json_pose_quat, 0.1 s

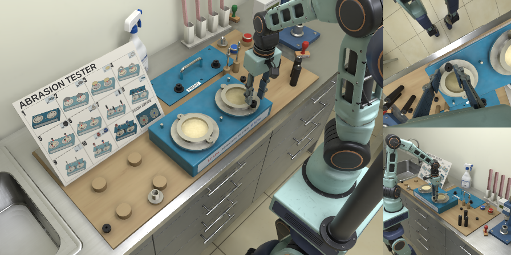R 369 -85 157, -1 0 -100, 22 97 0, 40. Base. Camera -91 670 1002, 46 -46 -76, -70 -72 1
{"arm": {"position": [0.369, -0.085, 0.157], "rotation": [0.006, -0.112, -0.994, 0.001], "gripper": 0.040}, "base": [0.000, 0.000, 0.000]}

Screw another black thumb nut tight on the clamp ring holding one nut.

{"arm": {"position": [0.388, -0.123, 0.170], "rotation": [0.003, -0.047, -0.999, -0.002]}}
